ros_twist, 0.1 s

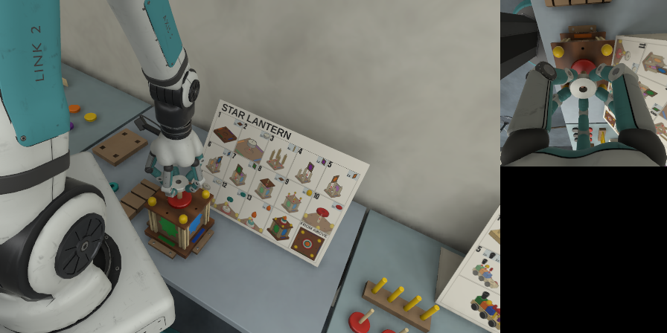R 320 189 194, 0 0 -100, 85 -53 0, 40, tips 0 -28 145, 26 -9 145, 16 22 145, -17 23 145, -28 -9 145. Base. Camera 99 -263 755, 50 51 -70, 79 -59 13

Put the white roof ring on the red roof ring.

twist: {linear: {x: 0.006, y: 0.003, z: -0.020}, angular: {x: 0.00, y: 0.00, z: 0.00}}
gripper: {position: 0.026}
thumb: {thumb_x: 0.000, thumb_y: 0.000, thumb_z: 0.000}
index: {index_x: 0.000, index_y: 0.000, index_z: 0.000}
middle: {middle_x: 0.000, middle_y: 0.000, middle_z: 0.000}
ring: {ring_x: 0.000, ring_y: 0.000, ring_z: 0.000}
little: {little_x: 0.000, little_y: 0.000, little_z: 0.000}
cmd_vel: {linear: {x: 0.000, y: 0.000}, angular: {z: 0.00}}
